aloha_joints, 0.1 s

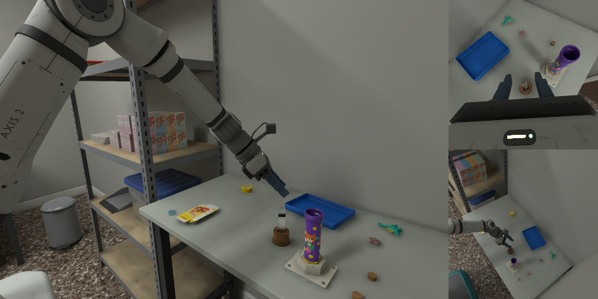R joints -2 28 104 -62 36 -81, 678 -91 164, 44 -49 -75, -75 -66 0, 46. Torso joints 446. Camera 162 -423 419, 66 71 -23, 73 -69 -4
[-0.038, 0.484, 1.821, -1.074, 0.621, -1.420, 0.42, 0.446]

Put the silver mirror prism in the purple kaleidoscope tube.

[-0.038, 0.487, 1.828, -1.090, 0.614, -1.404, 0.42, 0.446]
